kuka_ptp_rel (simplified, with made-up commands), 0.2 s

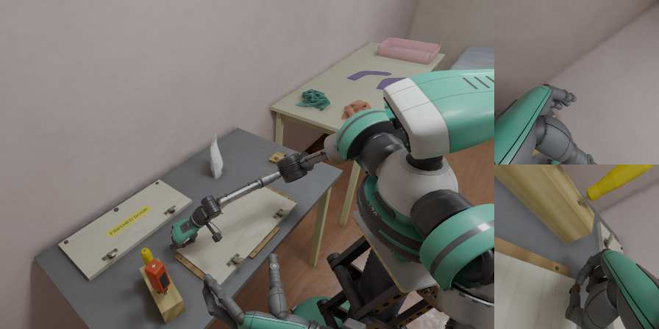R joints 41 32 -42 67 26 -46 5, 639 -285 33, 14 -26 -96, 96 29 6, 3, tips 17 33 106, 18 59 108, 6 43 69, -10 41 61, -21 40 55. L joints 25 26 13 121 79 -61 69, 488 174 507, 14 -99 8, -99 -14 1, 96, tips 15 12 123, 21 -106 124, 4 -106 125, -13 -107 122, -28 -104 102. Torso joints 332. Base. Camera 530 468 970, -15 -77 -61, -98 21 -3

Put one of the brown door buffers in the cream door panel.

R: PTP_REL {A1 0.61, A2 -0.61, A3 -0.12, A4 -2.40, A5 0.67, A6 1.38, A7 -1.21}
R: GRIP(1.4)
